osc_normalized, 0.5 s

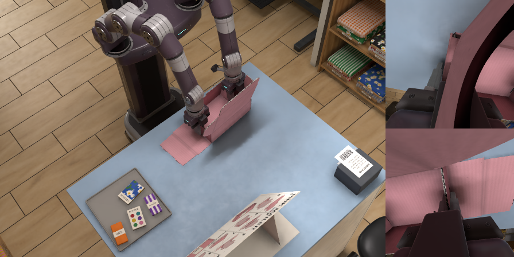R 487 -128 16, 7 0 -100, 8 -100 0, 6. L 469 83 27, 9 1 -100, 9 -100 0, 36. Base. Camera 1338 -719 1584, -46 31 -83, 63 77 -7

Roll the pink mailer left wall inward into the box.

[0.000, -0.003, 0.000, 0.000, 0.000, 0.000, 1.00, -0.006, 0.060, 0.034, 0.083, 0.006, -0.003, 0.57, 0.000, 0.000, 0.000]
